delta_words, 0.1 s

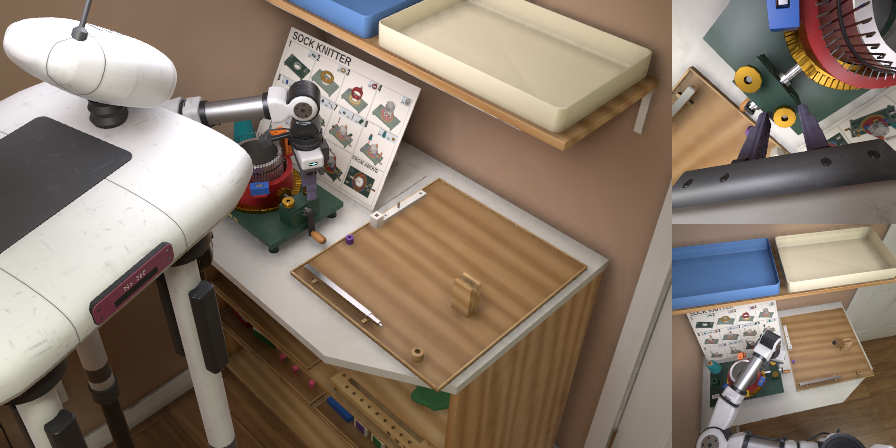R -82 1074 1348, 0 100 0, -26 0 96, 37. Base. Camera 1179, -1 66 75, 100 2 0

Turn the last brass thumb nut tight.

R down 1 tipaway 0 open 5
